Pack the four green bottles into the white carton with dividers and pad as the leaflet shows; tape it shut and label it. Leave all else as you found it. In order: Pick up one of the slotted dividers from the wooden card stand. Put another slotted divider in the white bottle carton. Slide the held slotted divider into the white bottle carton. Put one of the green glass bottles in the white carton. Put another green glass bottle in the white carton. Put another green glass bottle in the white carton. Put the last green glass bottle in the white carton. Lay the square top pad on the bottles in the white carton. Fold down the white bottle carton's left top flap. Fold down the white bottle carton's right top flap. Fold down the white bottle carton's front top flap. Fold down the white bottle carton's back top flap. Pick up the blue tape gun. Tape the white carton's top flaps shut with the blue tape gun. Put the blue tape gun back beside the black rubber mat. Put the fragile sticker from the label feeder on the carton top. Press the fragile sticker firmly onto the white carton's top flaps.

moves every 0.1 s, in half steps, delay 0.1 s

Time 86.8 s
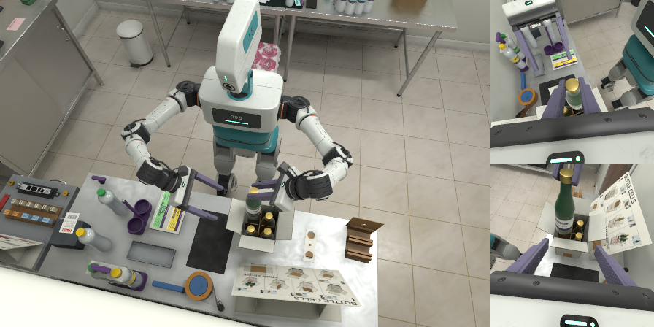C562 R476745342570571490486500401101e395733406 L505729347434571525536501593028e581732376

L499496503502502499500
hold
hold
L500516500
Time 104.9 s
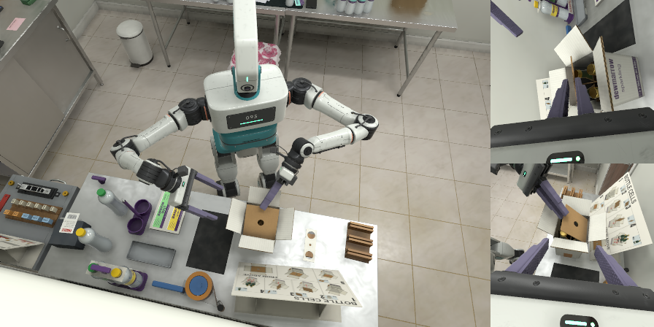C562 R476745342570571490486500401101e385740393 L515766346446553435510581558014e618744422

L502516506515500497500
L502532513528500495500
L501538516534500494500
L503532515534500494500
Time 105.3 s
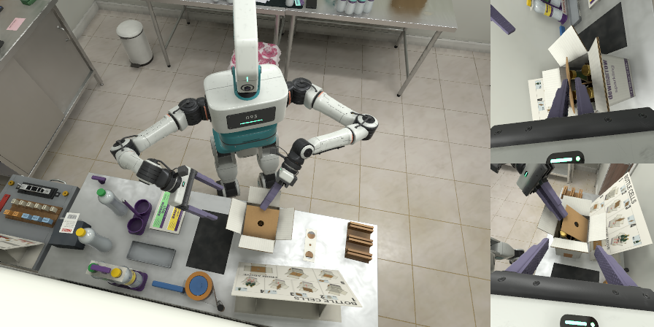C562 R476745342570571490486500401101e385740393 L515770348447564443512571569014e615742419

L512504518521500495500
L519480521
L515480514
hold
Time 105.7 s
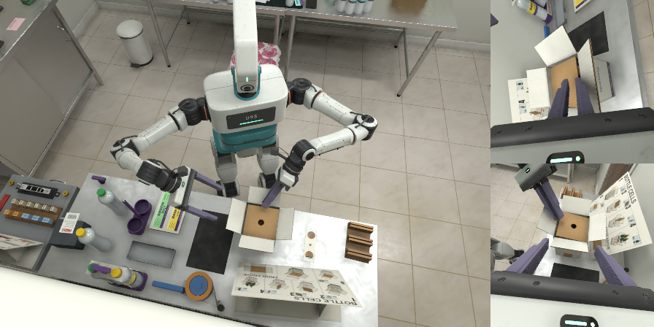C562 R476745343570571490486500401101e385740393 L518770352449571452513562578014e616740420

hold
hold
R506530494500502500460 L513458513e509476513
R511562488500502500460 L526418521501500502497e513460523
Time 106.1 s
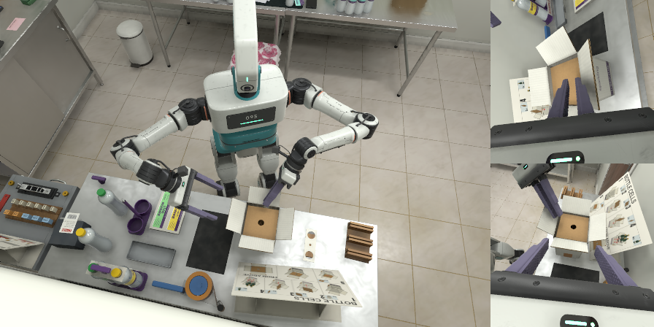C562 R476746342570570490486500401101e385741393 L519769352449572452513561578014e617738421

R512574485500502500460 L532424515506498506500
R510568486498504501460 L536452503514496510500
R506542491498504501460 L540480485522492514500
R503512498500500500460 L543504474527490518496
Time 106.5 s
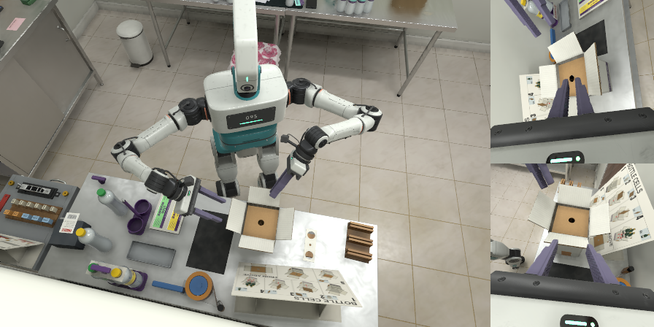C562 R478761339569571488483500401061e383746395 L526754354446572456508556582011e619735425

R500500500500500500460 L543514471530490519500
R500500500500500500460 L543514471530488519495
R500500500500500500460 L540512470528488517500
L542514469530488516500
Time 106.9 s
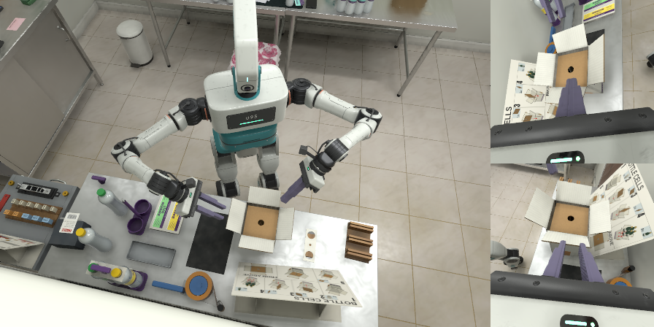C562 R479761339570571488483500401011e383746395 L536757347439572468494536593000e619739424

L543514471531488513500
L543514471531488513500
L543512471531490513500
L540512473529490511500
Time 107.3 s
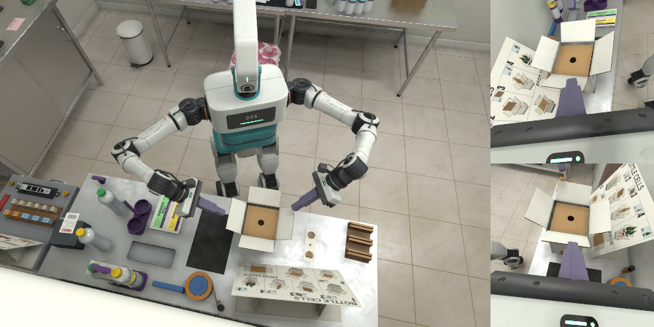C562 R479761339570571488483500401000e383746395 L546760341433571480483511598000e615740419

L522508483518494505500
hold
L500498500
L503500501500498500500
